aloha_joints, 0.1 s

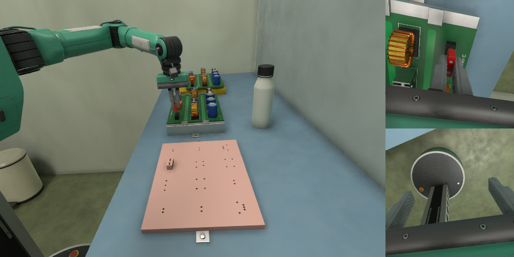R joints 111 52 -81 132 -63 100 -98, 380 -197 284, 0 0 -100, 0 -100 0, 110. L joints 99 73 -104 112 -90 84 -41, 507 414 90, 0 0 -100, -98 -18 0, 9. Torso joints 721. Base. Camera 730 -315 380, -19 86 -47, 98 18 -7
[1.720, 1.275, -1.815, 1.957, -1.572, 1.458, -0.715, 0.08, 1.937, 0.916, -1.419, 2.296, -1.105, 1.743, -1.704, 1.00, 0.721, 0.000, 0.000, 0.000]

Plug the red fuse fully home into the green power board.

[1.712, 1.283, -1.818, 1.950, -1.577, 1.449, -0.737, 0.00, 1.937, 0.916, -1.419, 2.296, -1.105, 1.743, -1.704, 1.00, 0.721, 0.000, 0.000, 0.000]
